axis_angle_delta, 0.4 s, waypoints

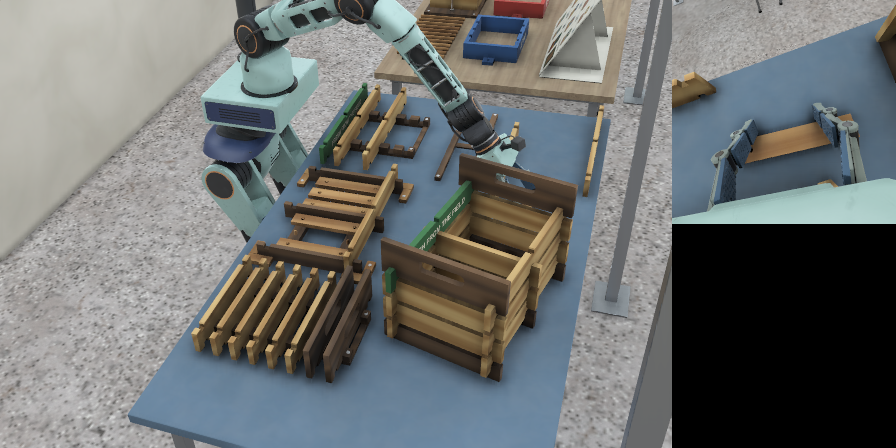R 741 -111 822, 62 -8 -78, -9 -100 3, 90. Base. Camera 898 -1630 1944, -32 73 -61, 93 35 -7

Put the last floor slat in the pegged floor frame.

position: 0.1 0.1 3.7; rotation: -0.06 0.47 0.88 3.9; gripper: 5.0
base: 0.0 0.0 0.0
